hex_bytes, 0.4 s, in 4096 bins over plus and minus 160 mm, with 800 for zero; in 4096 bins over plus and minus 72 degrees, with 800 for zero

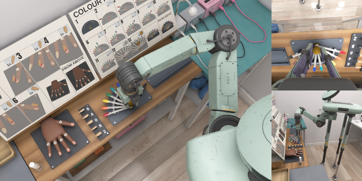R -15 982 385, 0 100 0, -83 0 -56, 23. Base. Camera 1048, 1 91 41, 100 -1 0

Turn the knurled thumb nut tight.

7FF8058017F0803B08D95800800800
